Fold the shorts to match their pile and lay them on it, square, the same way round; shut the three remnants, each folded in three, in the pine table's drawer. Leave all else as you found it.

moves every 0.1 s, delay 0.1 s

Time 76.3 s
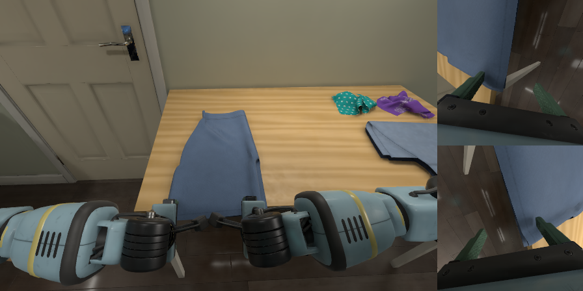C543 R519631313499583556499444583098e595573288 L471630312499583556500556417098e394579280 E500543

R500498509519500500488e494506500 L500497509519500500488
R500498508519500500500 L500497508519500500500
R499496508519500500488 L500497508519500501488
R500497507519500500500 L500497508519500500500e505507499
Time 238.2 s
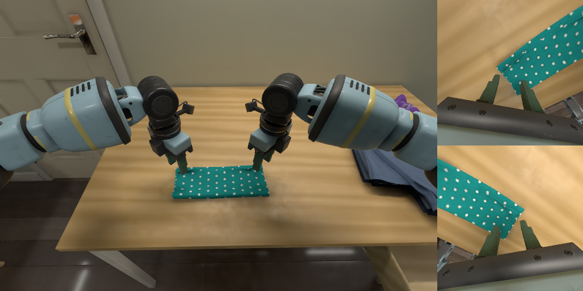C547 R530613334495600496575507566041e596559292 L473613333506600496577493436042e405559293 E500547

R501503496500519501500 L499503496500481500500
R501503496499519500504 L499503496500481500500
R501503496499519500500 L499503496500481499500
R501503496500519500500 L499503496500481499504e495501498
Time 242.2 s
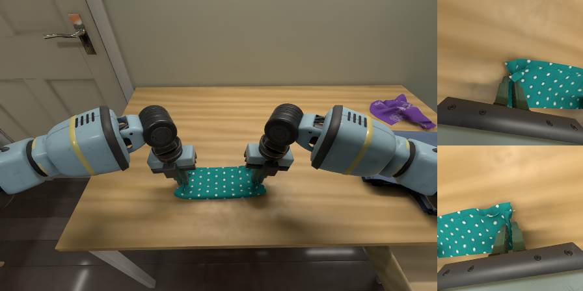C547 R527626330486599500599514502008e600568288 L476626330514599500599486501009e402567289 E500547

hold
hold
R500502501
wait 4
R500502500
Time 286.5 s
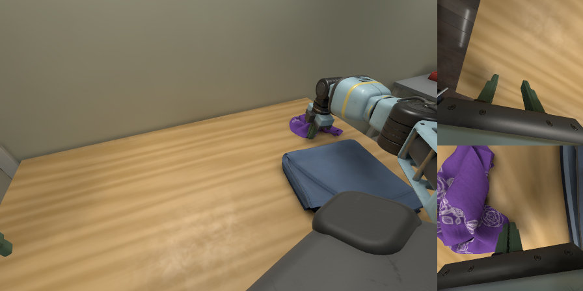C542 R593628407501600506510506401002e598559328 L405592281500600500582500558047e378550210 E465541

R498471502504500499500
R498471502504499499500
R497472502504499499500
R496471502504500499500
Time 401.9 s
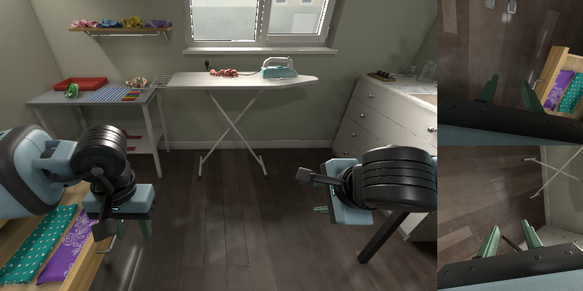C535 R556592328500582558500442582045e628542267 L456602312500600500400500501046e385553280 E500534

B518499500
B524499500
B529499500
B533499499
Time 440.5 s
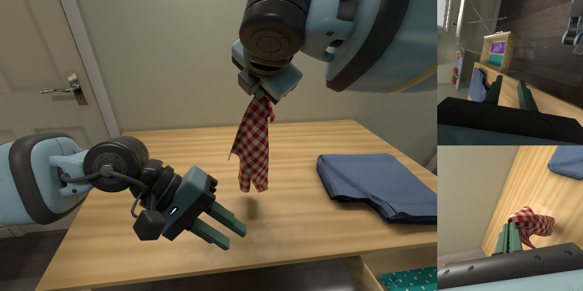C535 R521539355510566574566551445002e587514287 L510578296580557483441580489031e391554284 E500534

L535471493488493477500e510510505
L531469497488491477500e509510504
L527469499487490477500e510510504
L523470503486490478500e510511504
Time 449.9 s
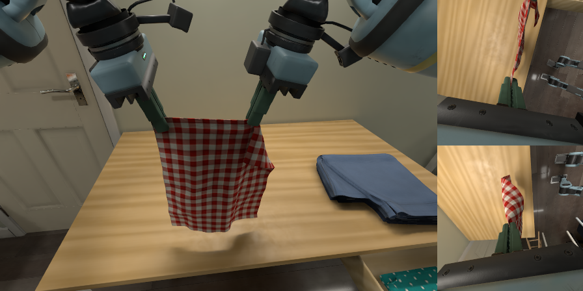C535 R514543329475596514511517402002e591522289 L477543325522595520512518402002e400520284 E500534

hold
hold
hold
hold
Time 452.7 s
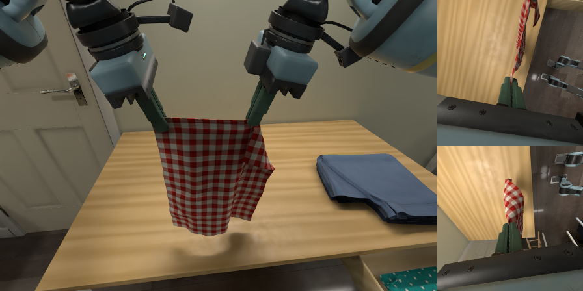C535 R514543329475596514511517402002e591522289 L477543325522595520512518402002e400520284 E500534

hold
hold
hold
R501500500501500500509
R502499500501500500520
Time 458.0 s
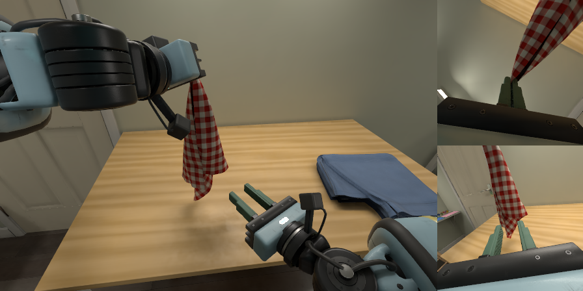C535 R510582324443507582582500558031e616557279 L490526350536524590412540524002e396518280 E500534

hold
hold
hold
hold
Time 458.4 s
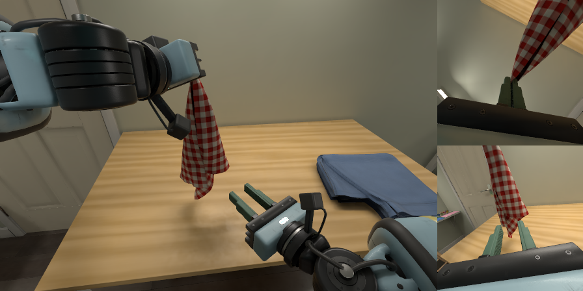C535 R510582324443507582582500558031e616557279 L490526350536524590412540524002e396518280 E500534

hold
hold
hold
hold
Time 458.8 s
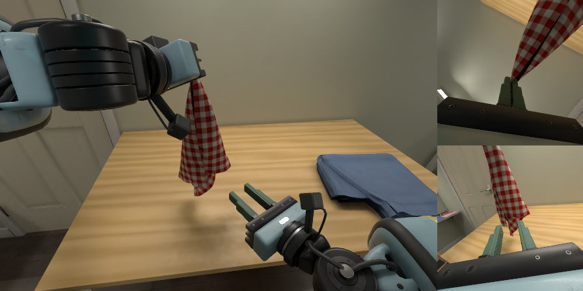C535 R510582324443507582582500558031e616557279 L490526350536524590412540524002e396518280 E500534

hold
hold
hold
hold
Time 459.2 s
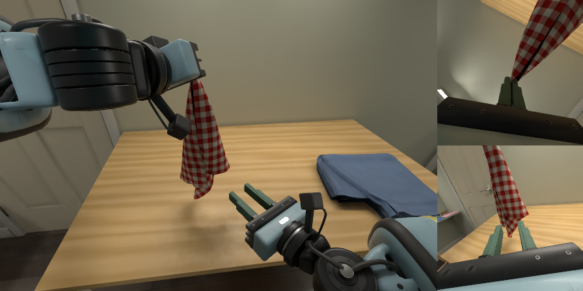C535 R510582324443507582582500558031e616557279 L490526350536524590412540524002e396518280 E500534

hold
hold
hold
hold
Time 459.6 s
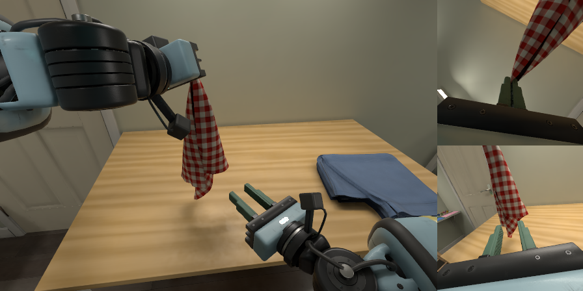C535 R510582324443507582582500558031e616557279 L490526350536524590412540524002e396518280 E500534

hold
hold
hold
hold
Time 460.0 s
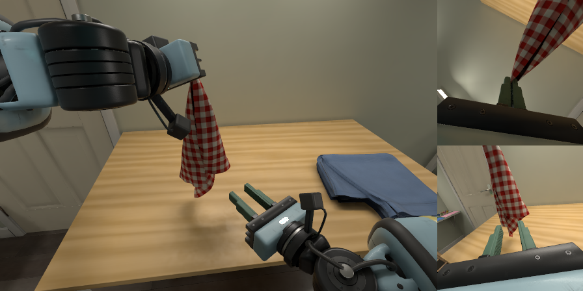C535 R510582324443507582582500558031e616557279 L490526350536524590412540524002e396518280 E500534

hold
L500500501499499500500
L499500501495495500500
L497500502491490500500
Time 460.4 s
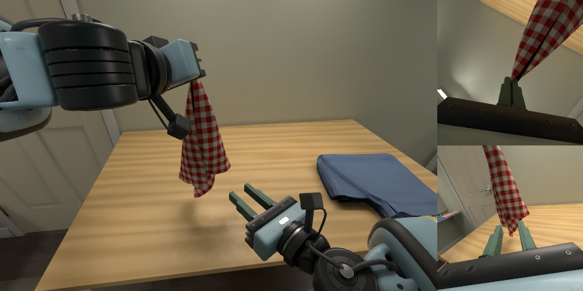C535 R510582324443507582582500558031e616557279 L490527350535524590411540524002e396518280 E500534

L496500501489487500500
L496501501488487500500
L495501501488487500500
L495501501489487500500
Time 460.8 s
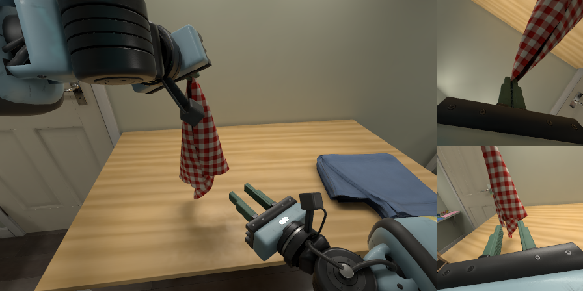C535 R510582324443507582582500558031e616557279 L488527351520538590409542503002e403512282 E500534

L496500500489486500500e521485501
L496500500488486500500
L496500500488487500500
L496501500489487500500
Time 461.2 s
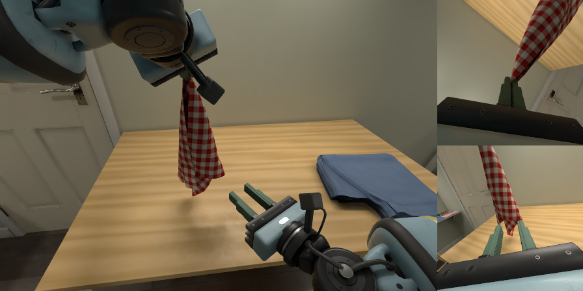C535 R510583325443507582582500558031e616557279 L486528351501555583412540475002e413507283 E500534

L496500499489487500500
L496501499488487500500
L496500499488486501500
L497500499489486501500
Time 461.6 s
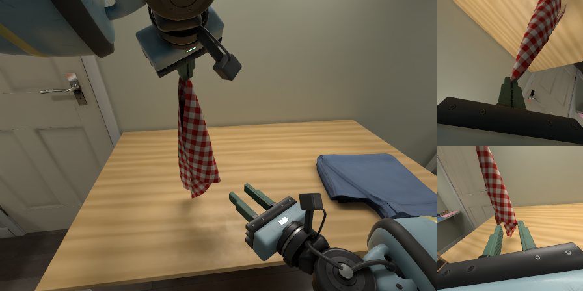C535 R510583325443507582582500558031e616557279 L485528351488567573418535455002e420505284 E500534

L497500499489487500500
L496500499489487500500
L497500498489487500500
L498500498489488500500
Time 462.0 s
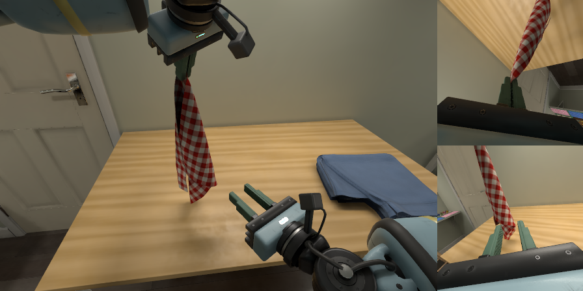C535 R510583325443507582582500558031e616557279 L483528351475578557429525434002e431504285 E500534

L499500499493492500500
L499500500
hold
hold
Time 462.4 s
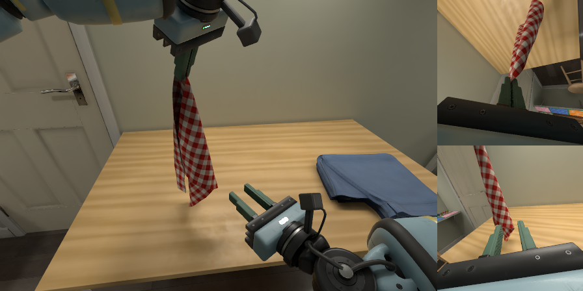C535 R510583325443507582582500558031e616557279 L483528350468583545437517424002e438504285 E500534

hold
hold
hold
hold
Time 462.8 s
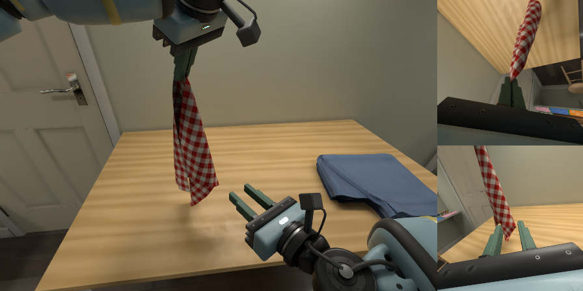C535 R510583325443507582582500558031e616557279 L483528350468583545437517424002e438504285 E500534

hold
hold
hold
hold
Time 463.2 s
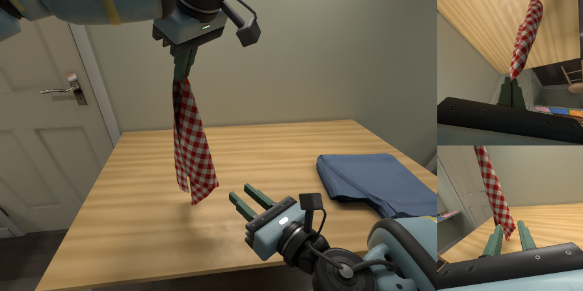C535 R510583325443507582582500558031e616557279 L483528350468583545437517424002e438504285 E500534

hold
hold
hold
hold
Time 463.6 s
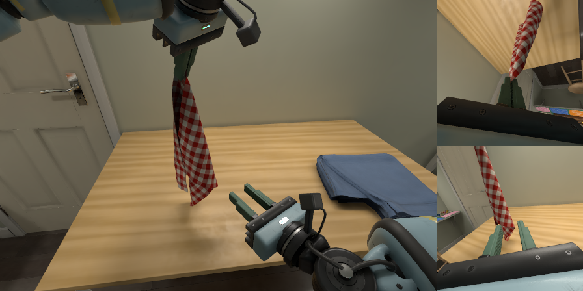C535 R510583325443507582582500558031e616557279 L483528350468583545437517424002e438504285 E500534

hold
hold
hold
hold
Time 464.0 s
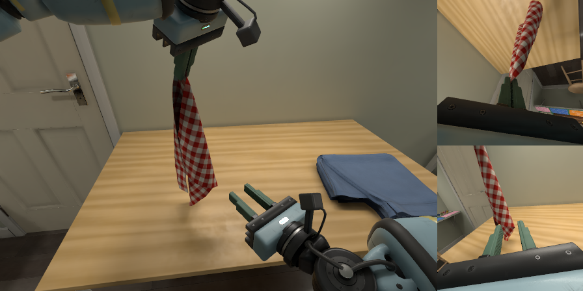C535 R510583325443507582582500558031e616557279 L483528350468583545437517424002e438504285 E500534

hold
hold
hold
hold
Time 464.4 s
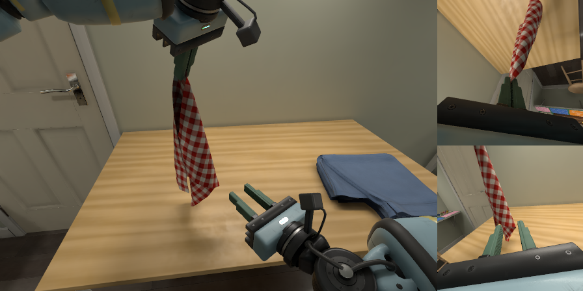C535 R510583325443507582582500558031e616557279 L483528350468583545437517424002e438504285 E500534

hold
hold
hold
hold
L500500500503495496500
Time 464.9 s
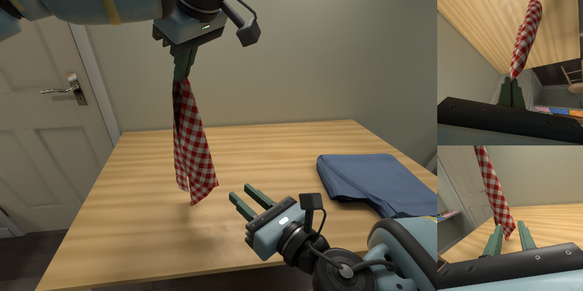C535 R510583325443507582582500558031e616557279 L483528350468583545437517424002e438504285 E500534

L500500500506490491500
L499499500508489489500e489498499
L499499500508489490500
L500499500508488490500
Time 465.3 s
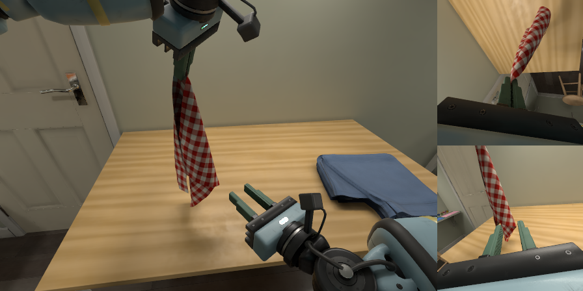C535 R510583325443507582582500558031e616557279 L483528350473583549450531419002e435504285 E500534

L500500500508488489500
L500500501508489489500
L499499501508489490500
L500499500508489490500
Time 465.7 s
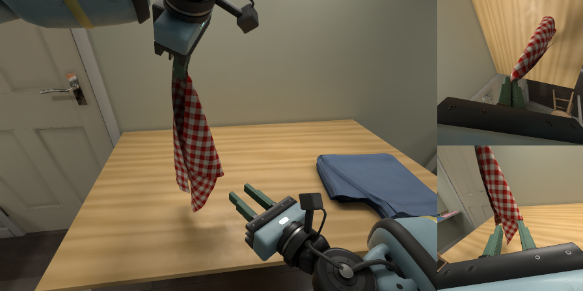C535 R510583325443507582582500558031e616557279 L482527350477581554470547417002e430504285 E500534

L500499500508488489500
L499499501508488490500e493498498
L499499501508488490500
L499498501508489490500
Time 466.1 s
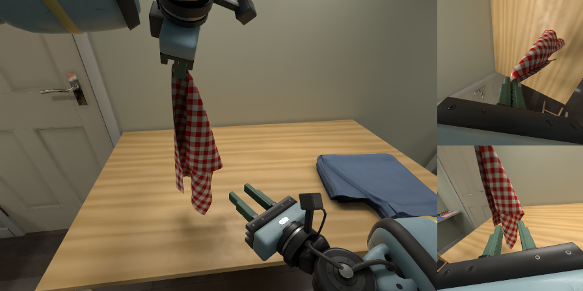C535 R510583325443507582582500558031e616557279 L482527351479577560493560420002e427505285 E500534

L499499500508489489500
L500500500506488488500
L500500500504488487500
L500500500504488487500
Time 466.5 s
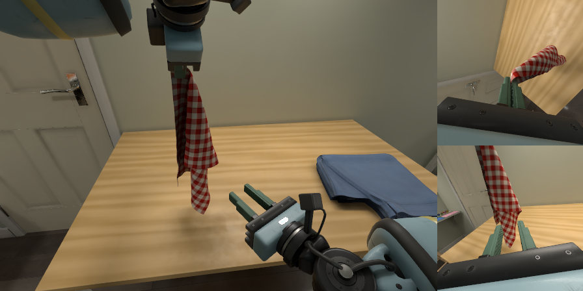C535 R510583325443507582582500558031e616557279 L482527351481575564521566428002e424506285 E500534

L500500500504488487500
L501500500504488486500
L501500500504488486500
L500500500504488486500
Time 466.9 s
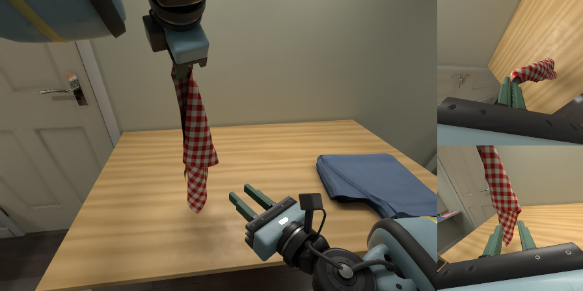C535 R510583325443507582582500558031e616557279 L482527351485574565546563438002e422507286 E500534

L500499500504488486500e495500499
L500499500503488486500
L500500500503488487500
L500500501504488487500
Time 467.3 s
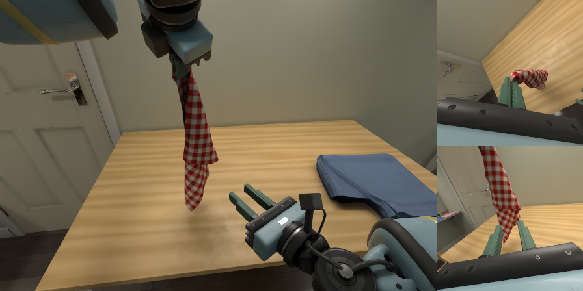C535 R510583325443507582582500558031e616557279 L482527351489574566568554451002e420508286 E500534

L500500501504487486500
L500500500504487486500
L500500500504488486500
L500499500504488487500
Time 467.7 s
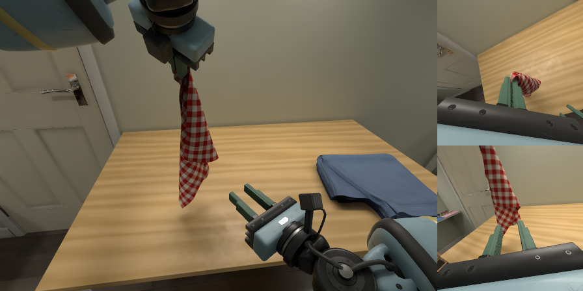C535 R510583325443507582582500558031e616557279 L482527351491572568584543466002e419509286 E500534

L500499500504488487500
L500500500504488486500
L499500501503488486500e496501499
L499500501503488487500
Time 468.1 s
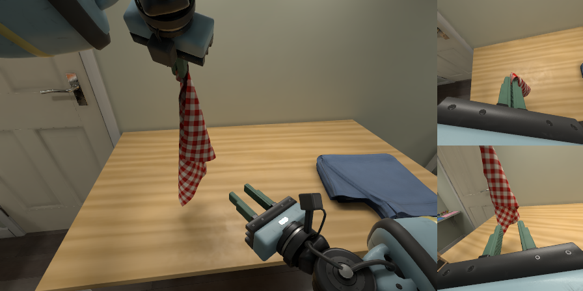C535 R510583325443507582582500558031e616557279 L482526351493570571596523486002e417511286 E500534

L500499500504488486500
L500499500504488486500
L499500500504488486500
L500500500504488487500
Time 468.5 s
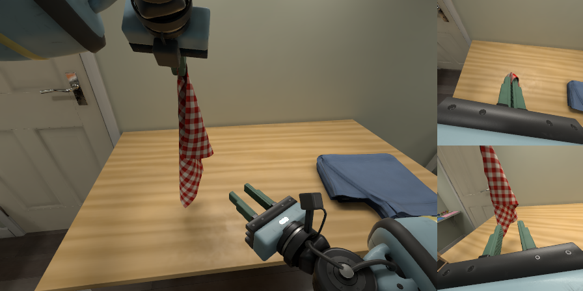C535 R510582324443507582582500558031e616557279 L482526351494568573600506502002e416512286 E500534

L500499500504487487500
L500499501504488487500
L500500501504488486500
L499500500504488486500
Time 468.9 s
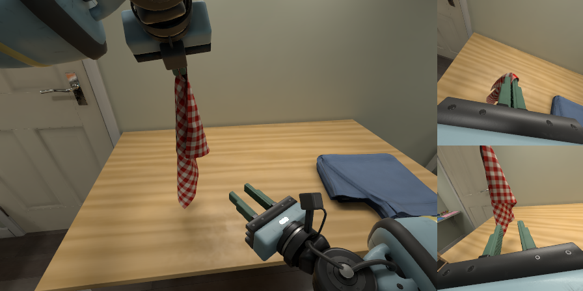C535 R510582325443507582582500558031e616557279 L482525351494565576597485520002e415514287 E500534

L499499500504488487500
L499499500504488486500e499500500
L500499500503488487500
L499499500502493492500
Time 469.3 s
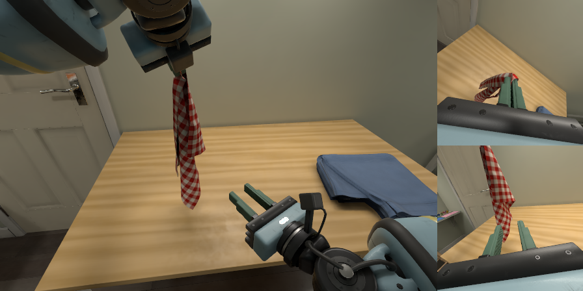C535 R510583325443507582582500558031e616557279 L481525351493562578585463537002e415515288 E500534

hold
hold
hold
hold
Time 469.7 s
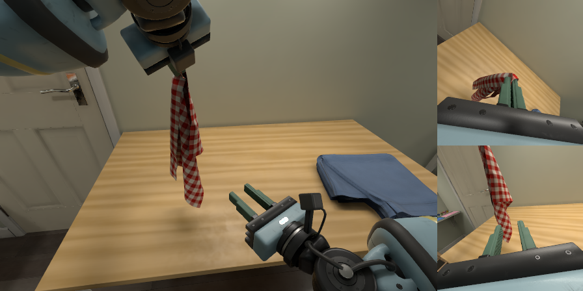C535 R510583325443507582582500558031e616557279 L481525351493561579584461538002e414515288 E500534

hold
hold
hold
hold
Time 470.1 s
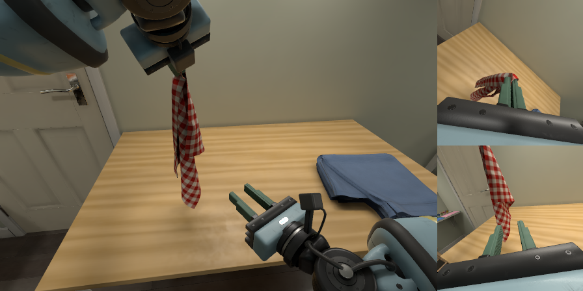C535 R510583325443507582582500558031e616557279 L481525351493561579584461538002e414515288 E500534

hold
hold
hold
hold
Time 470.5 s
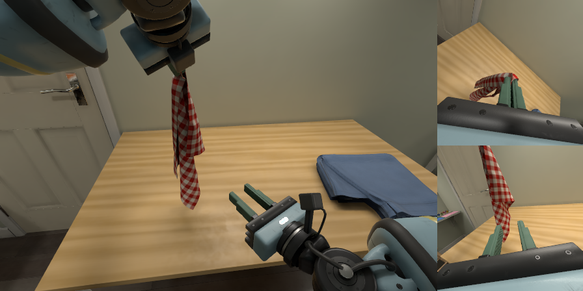C535 R510583325443507582582500558031e616557279 L481525351493561579584461538002e414515288 E500534

hold
hold
hold
hold
